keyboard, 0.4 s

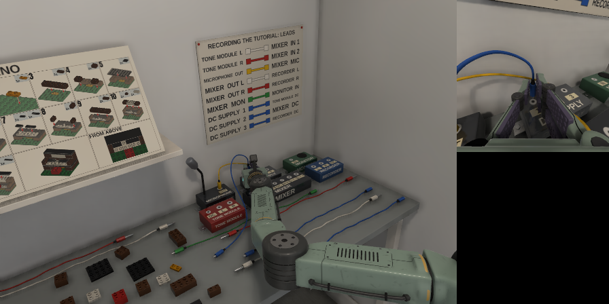R 32 615 1127, -13 18 97, 99 0 13, 11. Base. Camera 706, -3 43 90, 100 8 0

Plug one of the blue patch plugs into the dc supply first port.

> d1 f7 i1 x5
